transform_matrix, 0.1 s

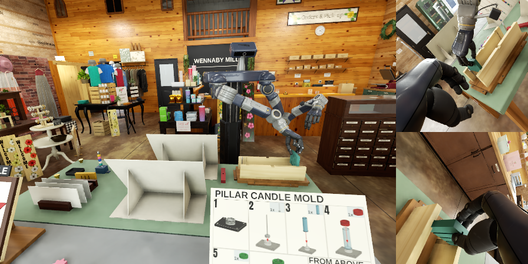R 584 41 1000, 35 -19 -92, 48 88 1, 10, tips 15 34 124, 23 58 126, 6 59 125, -10 43 56, -22 42 51. L 461 262 1090, 17 -30 -94, -47 81 -34, 26, tips 15 -26 124, 24 -67 125, 6 -67 126, -10 -40 66, -21 -39 59. Base. Camera 1339 -761 1446, -91 28 -30, 31 95 -3
right matrix: -0.802 0.481 0.353 0.584 0.443 0.877 -0.187 0.041 -0.400 0.006 -0.917 1.000; gripper: 0.010; thumb: 0.015 0.034 0.124; index: 0.023 0.058 0.126; middle: 0.006 0.059 0.125; ring: -0.010 0.043 0.056; little: -0.022 0.042 0.051
left matrix: -0.864 -0.475 0.169 0.461 -0.504 0.811 -0.296 0.262 0.003 -0.341 -0.940 1.090; gripper: 0.026; thumb: 0.015 -0.026 0.124; index: 0.024 -0.067 0.125; middle: 0.006 -0.067 0.126; ring: -0.010 -0.040 0.066; little: -0.021 -0.039 0.059
base: 0.000 0.000 0.000

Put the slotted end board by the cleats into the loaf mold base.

right matrix: -0.802 0.481 0.355 0.585 0.443 0.877 -0.186 0.042 -0.401 0.008 -0.916 0.978; gripper: 0.000; thumb: 0.017 0.043 0.122; index: 0.023 0.053 0.124; middle: 0.006 0.054 0.123; little: -0.021 0.041 0.052
left index: 0.024 -0.068 0.125; ring: -0.010 -0.041 0.066; little: -0.021 -0.039 0.060
